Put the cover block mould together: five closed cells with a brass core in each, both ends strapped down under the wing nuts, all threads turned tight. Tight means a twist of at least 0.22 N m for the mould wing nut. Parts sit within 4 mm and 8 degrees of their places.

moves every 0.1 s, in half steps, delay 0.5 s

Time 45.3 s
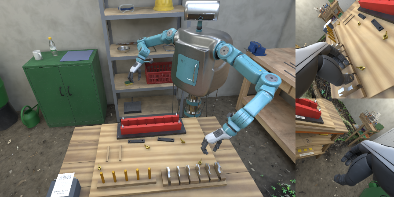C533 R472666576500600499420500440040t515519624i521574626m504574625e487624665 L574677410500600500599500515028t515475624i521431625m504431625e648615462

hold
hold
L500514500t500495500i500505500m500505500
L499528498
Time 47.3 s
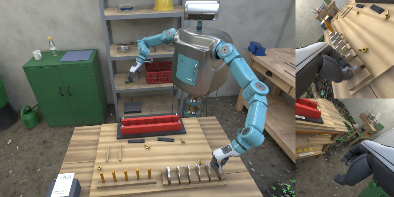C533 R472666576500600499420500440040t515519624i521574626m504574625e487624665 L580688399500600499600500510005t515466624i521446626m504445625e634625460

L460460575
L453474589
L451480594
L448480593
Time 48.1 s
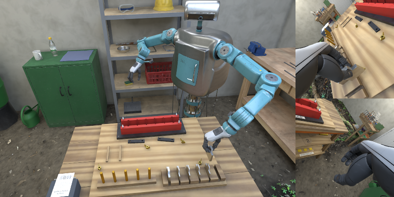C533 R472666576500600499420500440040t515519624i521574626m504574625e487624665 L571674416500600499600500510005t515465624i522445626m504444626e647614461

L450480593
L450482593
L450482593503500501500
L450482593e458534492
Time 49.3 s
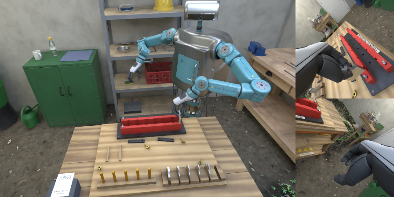C533 R472666576500600499420500440040t515519624i521574626m504574625e487624665 L540665475500600500600500510005t515465624i522445626m504444626e636623460

L500498500500502500500
hold
L500498500
hold
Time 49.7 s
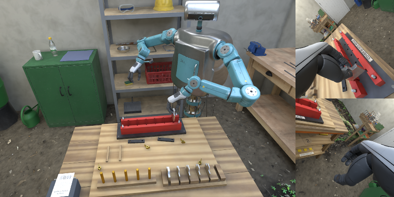C533 R472666576500600499420500440040t515519624i521574626m504574625e487624665 L535671485500600500600500510005t515465624i522445626m504444626e627632462

hold
L499506503494500496500
L497512503491500493500
L493510503493496494500
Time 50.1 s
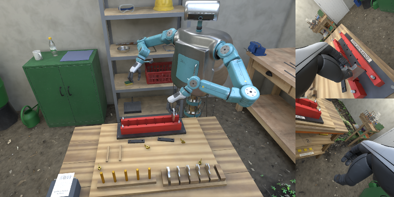C533 R472666576500600499420500440040t515519624i521574626m504574625e487624665 L535671485500600500600500509005t515465624i522445626m504444626e627632462

L494504500497494497500
L503502501498504501500
L509500501500514500500
L504500500500512500500
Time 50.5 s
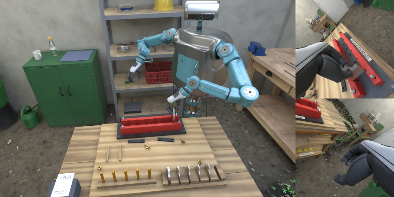C533 R472666576500600499420500440040t515519624i521574626m504574625e487624665 L535672485502600497600499509005t515465624i522445626m504444626e626632462

L495498498
L496500500500492500500
L503500501500484500500
L501500502500486500500
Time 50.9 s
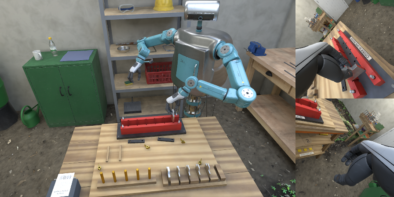C533 R472666576500600499420500440040t515519624i521574626m504574625e487624665 L535673486503600495600497506005t515465624i522445626m504444626e625633462

L496498500500496500500
L500498500500510500500
L507500501500518500500
L503500501500514500500
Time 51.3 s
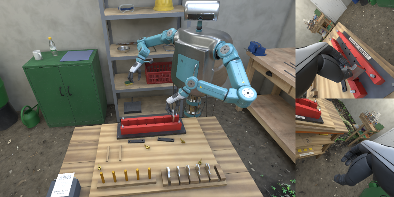C533 R472666576500600499420500440040t515519624i521574626m504574625e487624665 L534673485503600495600497508005t515465624i522445626m504444626e624633463

L496500500
L496502500500496500500
L500504500500490500500
L503502501500492500500
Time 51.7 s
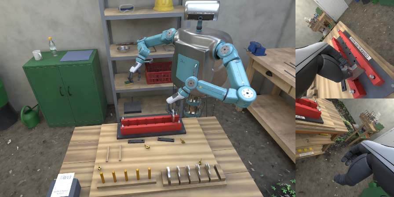C533 R472666576500600499420500440040t515519624i521574626m504574625e487624665 L534673485503600495600497506005t515465624i522445626m504444626e625633463

hold
hold
hold
hold
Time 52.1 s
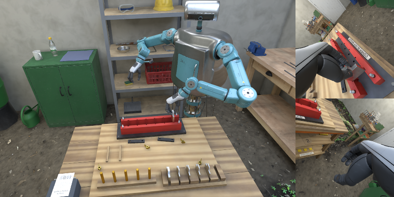C533 R472666576500600499420500440040t515519624i521574626m504574625e487624665 L534674485503600495600497506005t515465624i522445626m504444626e624634463

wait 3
L498516501
L498532501
L500542500
L502542499
L500534500
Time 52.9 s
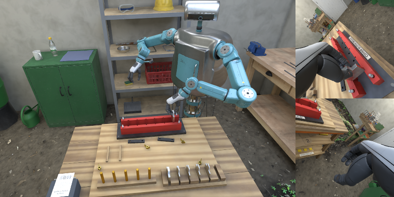C533 R472666576500600499420500440040t515519624i521574626m504574625e487624665 L534674485503600495600497508005t515465624i522445626m504444626e624634463

L500524500
L500512500
hold
hold
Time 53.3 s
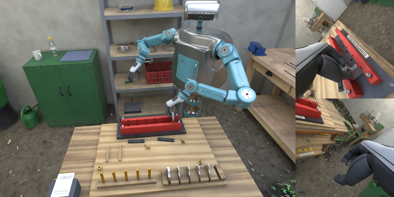C533 R472666576500600499420500440040t515519624i521574626m504574625e487624665 L534680485503600495600497508005t515465624i522445626m504444626e625636464

Lt501490497i499508497
Lt500497499i500503499m500501499
L500498500t500501500i500499500m500499500
Lt500501500i500498500m500498500
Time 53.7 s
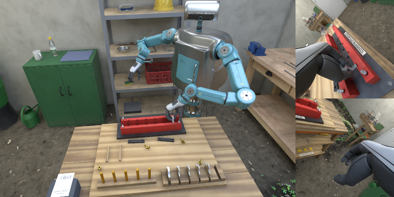C533 R472666576500600499420500440040t515519624i521574626m504574625e487624665 L534686485503600495600497508005t515465624i522445626m504444626e626638465

Lt500501500i500498500m500498500
Lt500502500i500498500m500498500
Lt500506500i500493500m500493500
L500496500t500507500i500491500m500492500
L500478500t500504500
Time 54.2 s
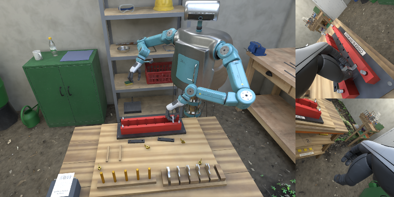C533 R472666576500600499420500440040t515519624i521574626m504574625e487624665 L534686485503600495600497508008t515466625i522444626m504443626e626638465

L500454500
L500432500
L500420500
L500430500
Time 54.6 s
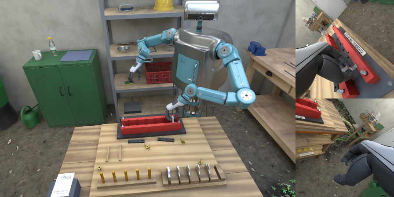C533 R472666576500600499420500440040t515519624i521574626m504574625e487624665 L534685485503600495600497508020t515471625i522437626m504437626e626638465

L500452500e490476487
L500476500
hold
hold
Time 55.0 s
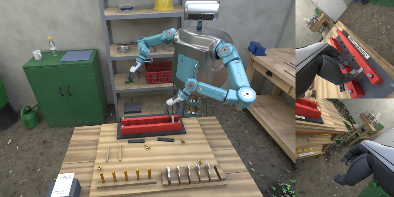C533 R472666576500600499420500440040t515519624i521574626m504574625e487624665 L534672485503600495600498508024t515473625i522433626m504434626e624634463

hold
B504498499
B516494497
B529489495
